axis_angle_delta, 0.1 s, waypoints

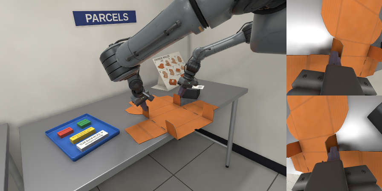R 607 -115 71, 24 33 -91, -1 -94 -34, 0. L 605 158 70, 24 -33 -91, 0 -94 34, 0. Base. Camera -153 585 490, 81 -46 -36, -52 -85 -9

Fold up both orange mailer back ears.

right position: 0.0 3.9 -2.1; rotation: 0.51 0.26 0.82 0.1
left position: 0.0 -4.0 -2.0; gripper: 0.0
base: 0.0 0.0 0.0
